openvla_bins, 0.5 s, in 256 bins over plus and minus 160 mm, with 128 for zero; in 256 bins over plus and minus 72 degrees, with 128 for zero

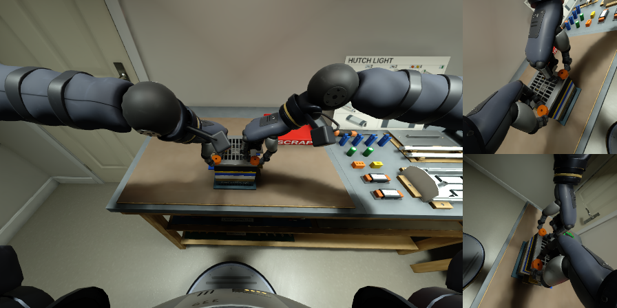R 64 13 411, 0 67 74, -98 -16 14, 9, tips 16 29 124, 15 64 125, 6 44 63, -10 41 57, -22 41 52. L -41 11 414, 0 67 74, -54 62 -57, 9, tips 14 -29 124, 16 -63 125, 7 -44 64, -10 -42 56, -22 -41 52. Base. Head 0 48. Camera 466, 0 -67 -74

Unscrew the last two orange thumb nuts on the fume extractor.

128 128 128 128 62 55 0 127 126 128 128 130 129 128 129 127 128 129 128 128 129 127 128 128 128 128 62 55 0 128 128 128 128 128 128 128 127 128 128 128 128 128 128 128 128 128 128 128 128
